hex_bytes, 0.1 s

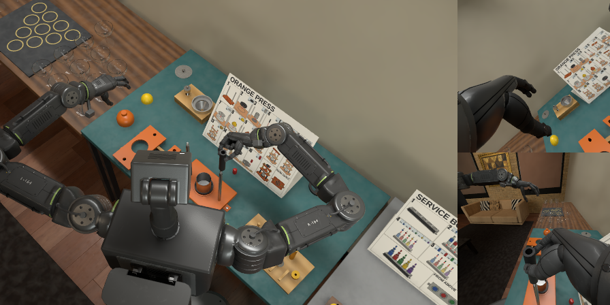R 42 1281 768, -55 70 -46, -64 0 77, 8, tips 12 25 104, 13 53 105, 6 38 53, -9 35 47, -18 35 43. L -307 1246 973, 31 91 28, -67 42 -61, 67, tips 13 1 105, 20 -79 105, 6 -79 105, -9 -34 55, -18 -33 50. Base. Camera 1622, 4 85 52, 100 -5 0

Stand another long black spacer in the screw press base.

800800800800800800FFF8008008008008008008008008008008008008008008008067FF7FD8008008002C0800800800800800800800800800800800800800800800800800800
